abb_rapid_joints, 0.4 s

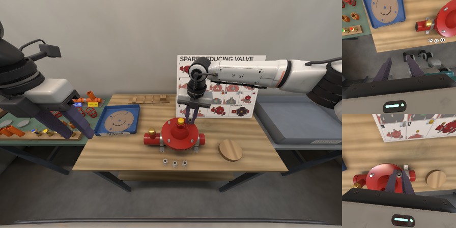R joints 94 23 -102 86 -86 80 -104, 498 -93 128, 0 0 -100, -23 -97 0, 18. L joints 103 67 -79 128 -71 105 -117, 329 270 278, 0 0 -100, 0 -100 0, 55. Torso joints 395. Base. Head 0 48. Camera 149 0 562, 67 0 -74, 0 -100 0
T_ROB_R: MoveAbsJ [94.0,23.1,-101.5,86.1,-85.7,80.5,-104.3], vmax, fine, tool0;
T_ROB_R: g_MoveTo 18.1;
T_ROB_L: MoveAbsJ [102.6,67.3,-78.6,127.9,-71.5,104.8,-116.6], vmax, fine, tool0;
T_ROB_L: g_MoveTo 54.8;
Set_torso [395.1];
Set_base [0.0,0.0,0.0];
Set_head [0.0,48.0];

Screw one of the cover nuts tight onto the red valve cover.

T_ROB_R: MoveAbsJ [94.9,22.7,-103.2,85.8,-84.5,79.3,-50.1], vmax, fine, tool0;
T_ROB_R: g_MoveTo 0.1;
T_ROB_L: MoveAbsJ [102.5,67.3,-78.7,128.0,-71.7,104.7,-116.7], vmax, fine, tool0;
Set_torso [396.3];
